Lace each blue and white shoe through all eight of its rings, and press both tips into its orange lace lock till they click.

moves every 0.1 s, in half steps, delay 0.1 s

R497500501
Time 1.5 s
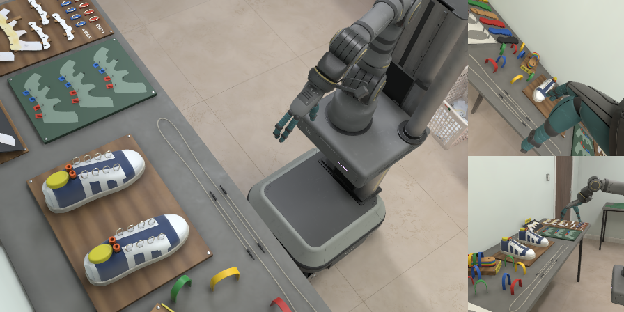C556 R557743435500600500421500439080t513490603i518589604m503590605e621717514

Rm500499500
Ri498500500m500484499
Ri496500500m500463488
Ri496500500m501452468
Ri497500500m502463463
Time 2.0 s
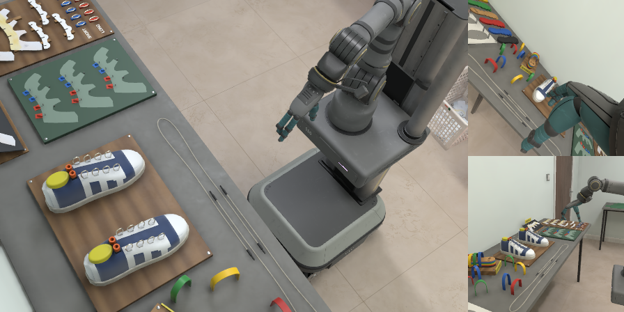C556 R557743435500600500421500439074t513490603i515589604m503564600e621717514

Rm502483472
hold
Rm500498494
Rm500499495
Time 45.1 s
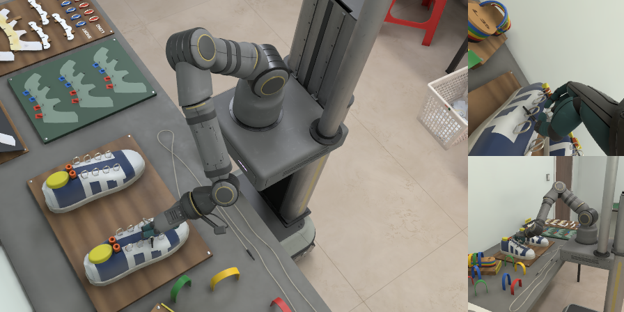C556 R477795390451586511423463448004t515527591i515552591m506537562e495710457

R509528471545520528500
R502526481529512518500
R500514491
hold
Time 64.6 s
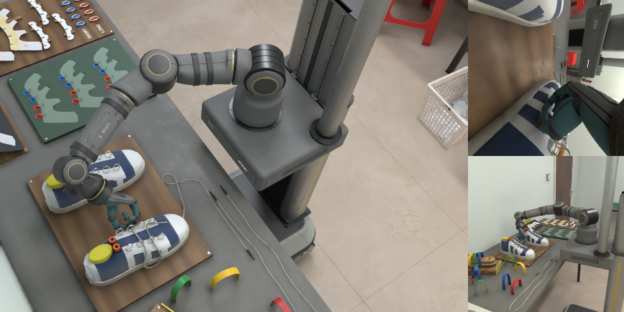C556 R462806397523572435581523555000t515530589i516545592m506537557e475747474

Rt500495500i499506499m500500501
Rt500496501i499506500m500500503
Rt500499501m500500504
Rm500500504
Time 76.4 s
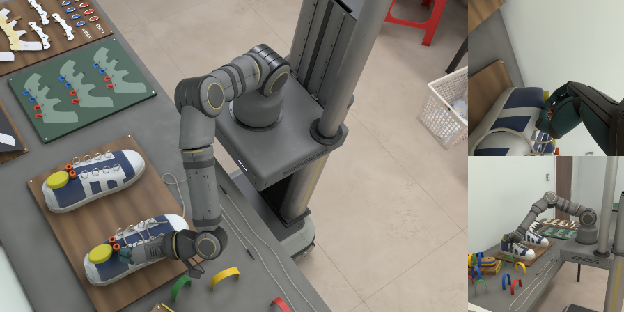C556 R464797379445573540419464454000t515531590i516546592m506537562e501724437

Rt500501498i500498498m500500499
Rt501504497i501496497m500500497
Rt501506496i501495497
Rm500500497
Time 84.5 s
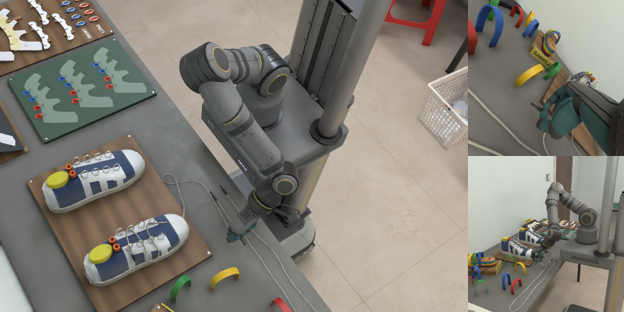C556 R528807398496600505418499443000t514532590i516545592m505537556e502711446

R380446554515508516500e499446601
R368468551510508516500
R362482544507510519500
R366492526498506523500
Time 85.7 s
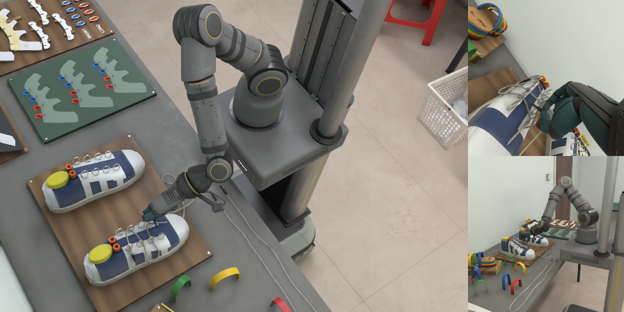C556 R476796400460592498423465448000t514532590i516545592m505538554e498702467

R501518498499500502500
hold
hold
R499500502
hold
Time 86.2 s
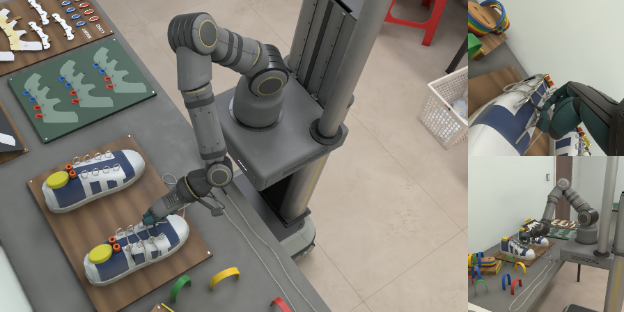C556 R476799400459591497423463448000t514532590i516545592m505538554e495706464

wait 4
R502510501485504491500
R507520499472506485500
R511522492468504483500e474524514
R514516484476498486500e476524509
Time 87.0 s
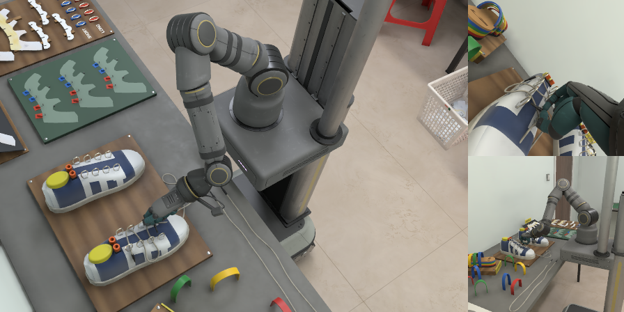C556 R476801399462592491421463452000t514532590i516545592m505538554e494707465

R512512479480494486500
R509512480480492486500
R508514484482492487500
R506512487483492490500t501502499i501497499
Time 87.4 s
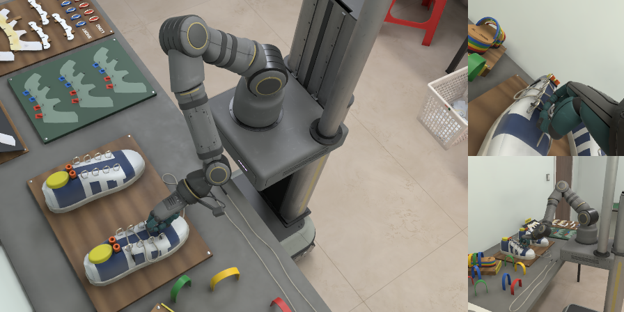C556 R479803396471593478418464455000t514532590i516545592m505538554e490710467

R503508493490494493500t500501500i500499500
Rt500499500i500501500
Rt500498500i500502500
Rt500498500i500503500
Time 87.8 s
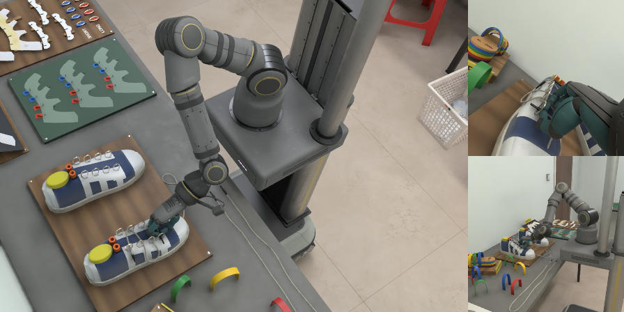C556 R480805394476592470418465455000t514531591i516545592m505538554e488712468

Rt500496500i499505500m500500501
Ri499505500m500499504
Rm500499506
Rm500499506
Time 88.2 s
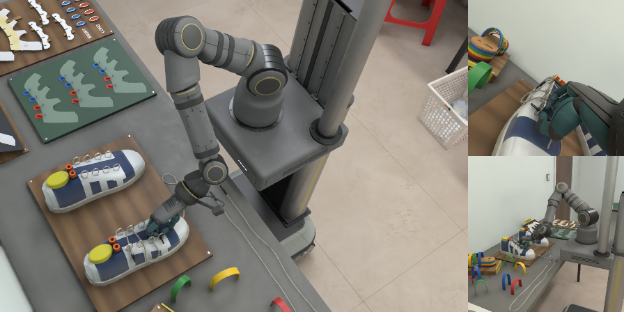C556 R480805394476592470418465455003t514528590i515550592m505537555e488712468

Rm500500504
R499496502
R504484506504500502500m500500502
R508470511512502508500
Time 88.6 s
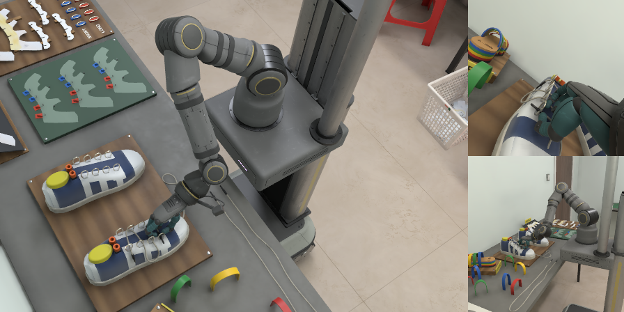C556 R480805394476593470418465455005t514527590i515552592m505537561e488712469

R513462506535506523500e540466466
R515466496561512540500e547482423
R520478481575520548500e544514384
R523494469577526547500e540548364
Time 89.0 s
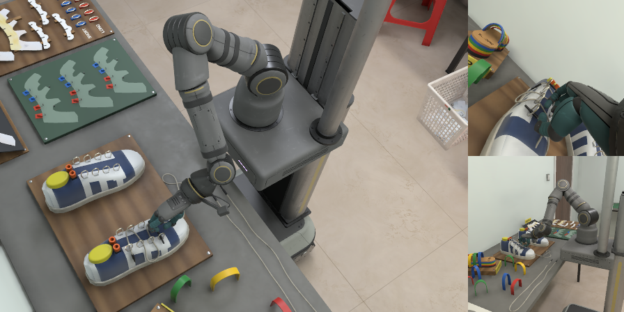C556 R481800395465593486421463451004t514527590i515552592m505536562e494708464

R519514465566528542500
R514528465556526535500
R507526477535518523500
hold
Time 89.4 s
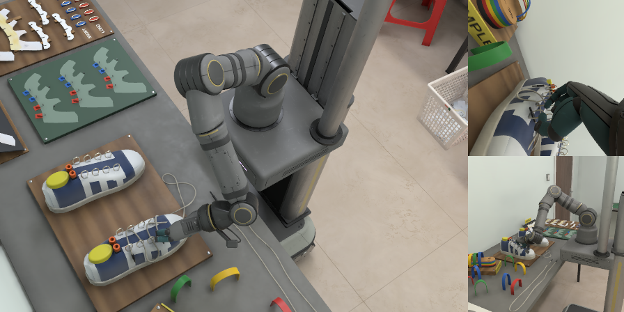C556 R484800391444577529423463448004t514527590i515552592m505536562e501717442

R498504499505502504500
hold
hold
hold
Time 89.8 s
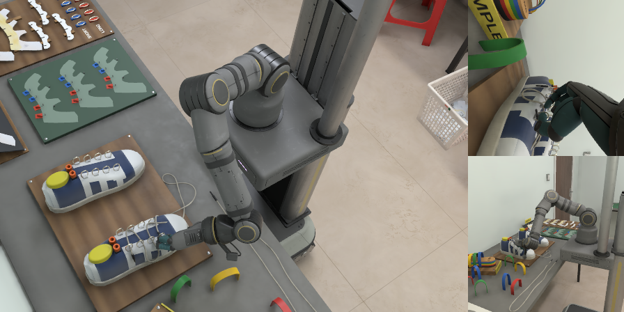C556 R484802390441571538423463448004t514527590i515552592m505536562e503722437

hold
R490508502502510486500
R484516501503518475500
R482520505503518475500
R485518508t500502500i500497500
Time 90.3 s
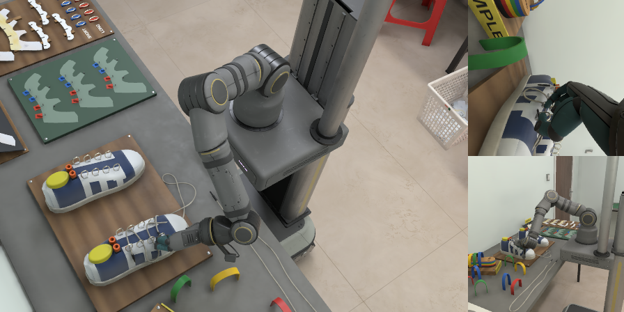C556 R483803390447574541419469451004t514527590i515552592m505536562e502722437

Rt501505500i501495500
Ri501495500
Rt500504500i501494500
Rt500503500i501494499
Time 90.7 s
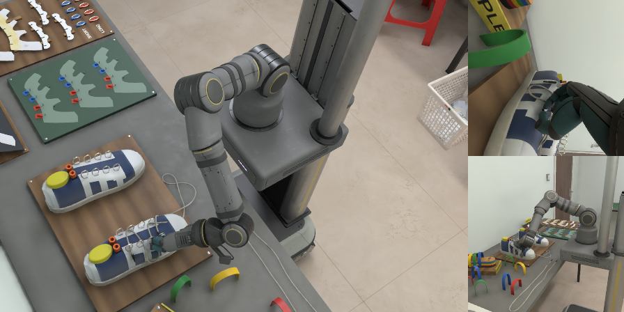C556 R482806391453577544415474454001t515530590i515550592m505536562e500723438

Ri501494499
R499502502501500498500t500503500i501494499
R502504496500496496500t500501499i500497498m500500499
R507510490500490491500t501505497i501494496m500500498
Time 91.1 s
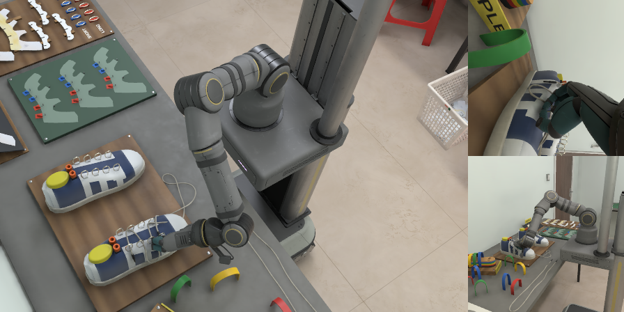C556 R482806391453577544415474454000t515532591i516545592m505536563e500723438

R509516486500486491500t501508496i501492495m500500497
R509518486500486491500t501508496m500500497
R508520488500488491500t500505497i500495497m500500497
R506520492500490491500t500503498i499496498
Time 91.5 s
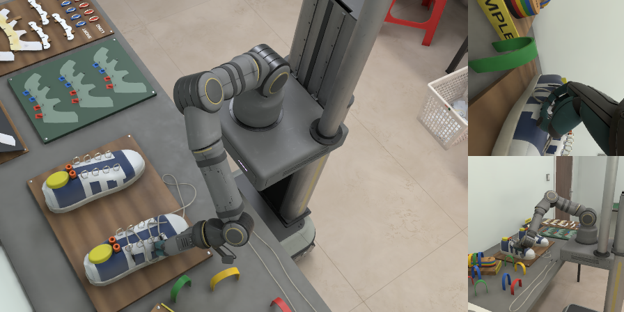C556 R483808389454579541417478449000t514533590i518543592m505536560e500724439

R504516497t501501499i499499499m500500499
Rt501498500i499504500m500500503
R499502502500498500500t501495500i499508500m500501503
R497500501i499508500
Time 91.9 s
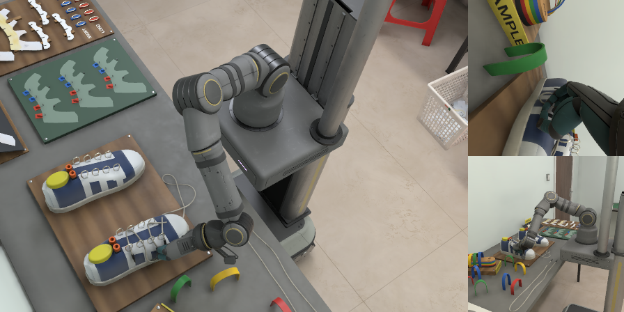C556 R484811387455581539418481445000t514532590i516544592m505536558e499724439

Ri499508500m500500502
Ri499505500
Ri499504500
R499498502
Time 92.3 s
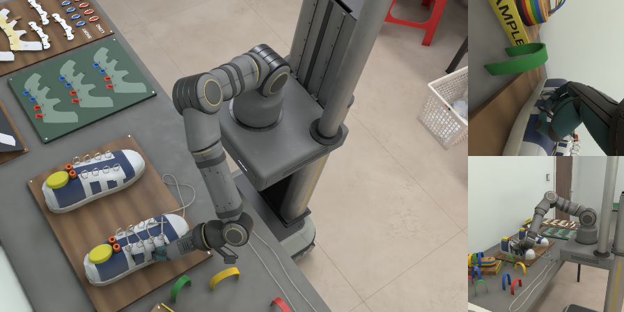C556 R484811387455580539419481445004t514528590i515553591m505537562e499724439

R504488497
R506476496i500500501
R503466504i500498500e498482514
R495464515i500497500
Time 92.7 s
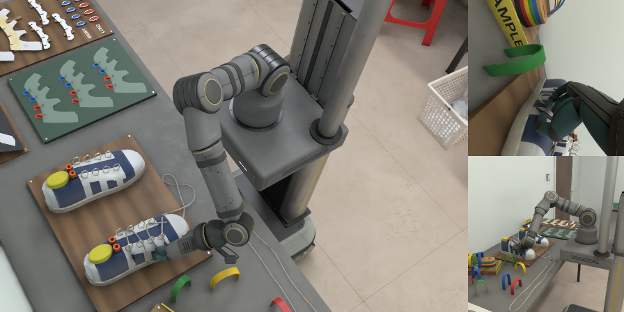C556 R485809387455580539419481445006t514527590i514555592m505537562e500724439

R490474517
R492486512
Ri500499500
hold
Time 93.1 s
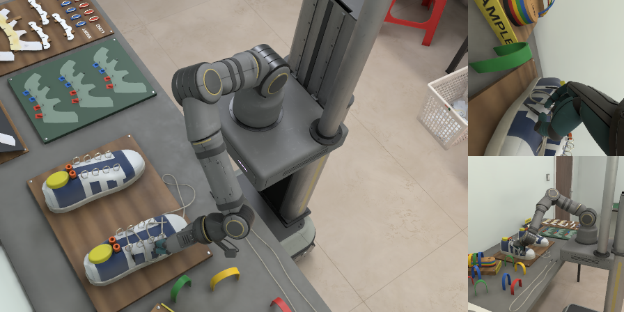C556 R484805389455581538419481445005t514527590i515553592m505536562e499720442

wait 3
R500510500507498503500
R500520500513496506500
R497522501513496506500
R493518506t500502500i500497500
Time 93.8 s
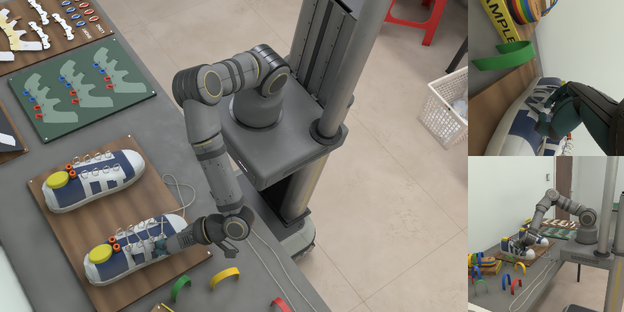C556 R484806389453578541420482443004t514527590i515552592m505536562e499722440

Rt500504500i500495500
hold
Rt500504500i500495500
Rt500503500i500495500
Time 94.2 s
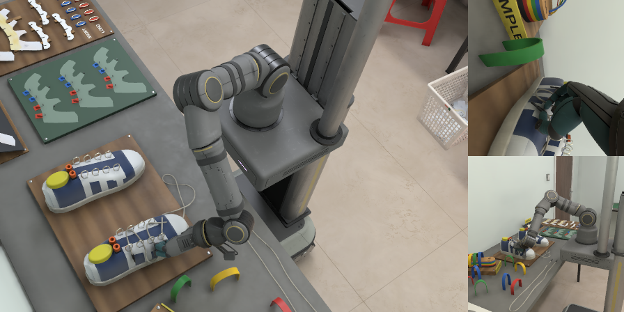C556 R483808389451576542421482442000t514530591i515549591m505536562e500723439

Rt500503500
Rt500499500i500499500
Rt501502498i501497498m500500499
R497500505497500501500t501504498i501496498m500500498
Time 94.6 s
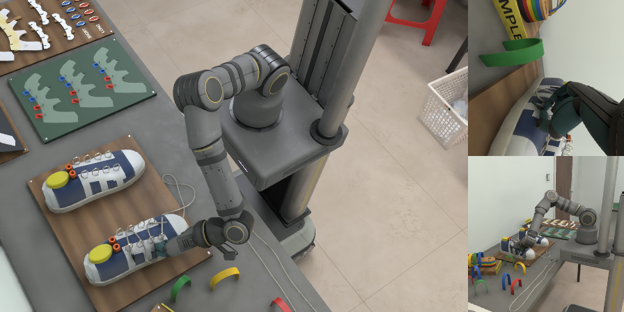C556 R483808389451576542421482442000t514532591i515547592m505536562e500723439

R502490501482500505500m500500497
R508474497463502509500
R509458495452512508500t500504498i500495498m500500497
R507448494447528504500i501495497
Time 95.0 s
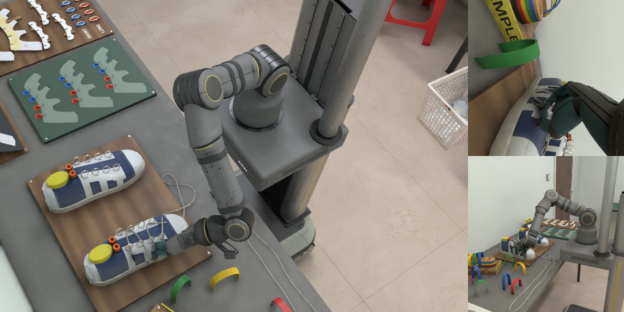C556 R484807389450579536421475444000t515533590i516546592m506537559e500722440

R502442496450546494500t500505497i501494497m500500497e494484517
R499438497451558486500
R498438499451564482500t501507496i501493496m500500497
R497442501450568479500
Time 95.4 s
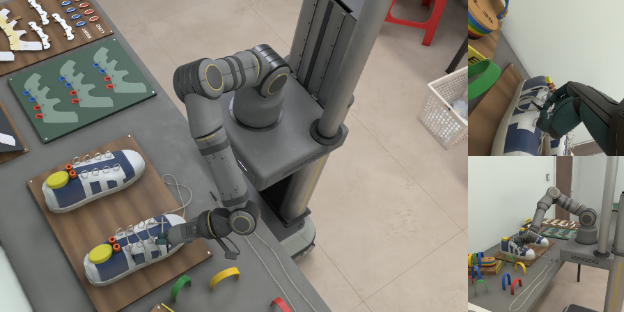C556 R485798387457588521411463473000t515532590i516546592m506537556e499718443

R495452502454570481500
R494464504458570482500m500501498
R491474505463572485500e502498501
R488480507467574487500e504500497
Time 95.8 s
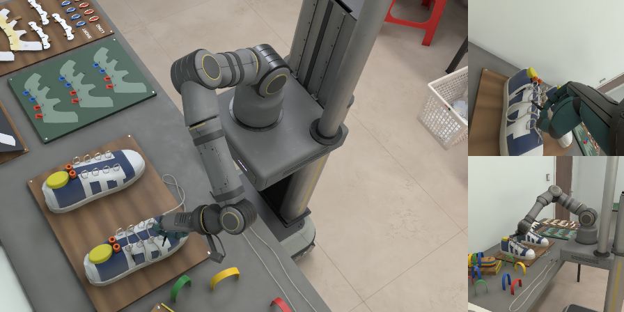C556 R485789387474596509406473521000t515532590i516546592m506537554e498716446

R483482508471576486500e502502496
R480486510473578487500e504500497
R477488511473578487500
R477488511473578487500
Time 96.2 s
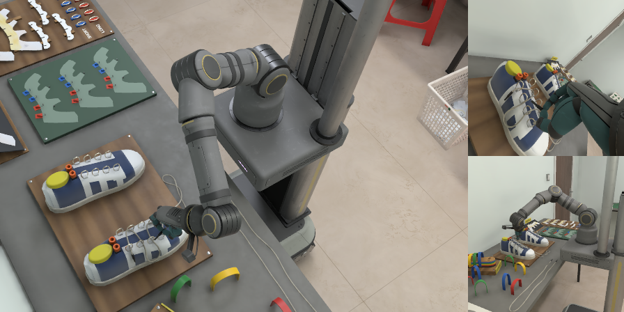C556 R483786388484599499424488564000t515532590i516546592m506538553e498716446

R477490511471576486500
R477492511471576486500
R481494513471576486500
R484496510472578485500
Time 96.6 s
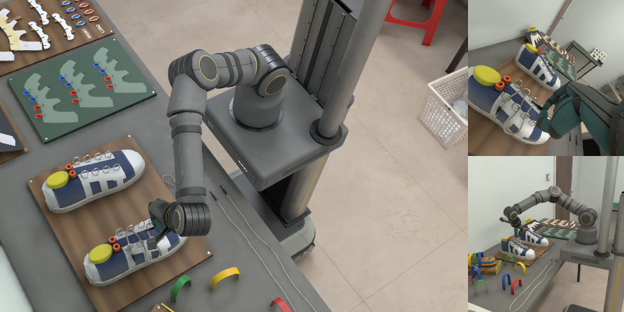C556 R480785389489599490455504589000t515532590i516546592m506538553e496717447

R489500510473582483500
R491504509471588482500
R494510508470594479500
R495514506468596478500e463510555
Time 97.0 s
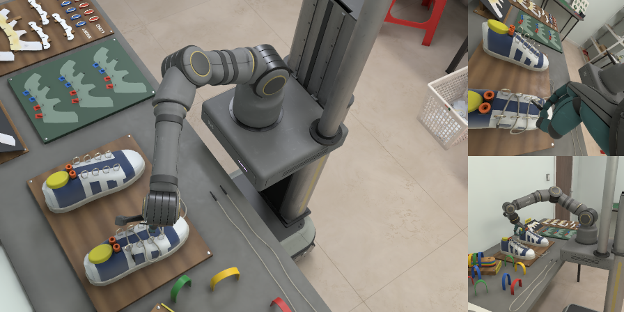C556 R477784390490597477509524597000t515532590i516546592m506538553e492718451

R495520506468594478500e462510562
R496524505471586482500
R498528504478568485500
R499530502484548488500
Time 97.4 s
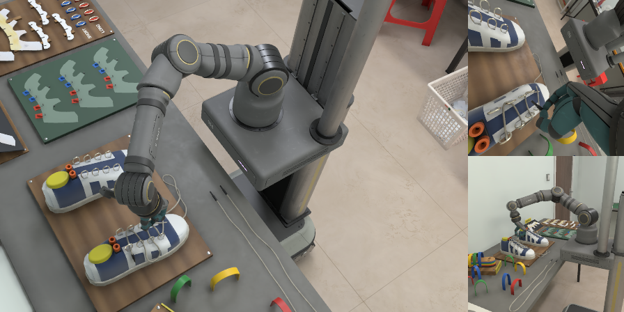C556 R476788391485593466561536570000t515532590i516546592m506538553e486720461

R497540501490526493500
R496544500
R496536500
R498518499500500500500
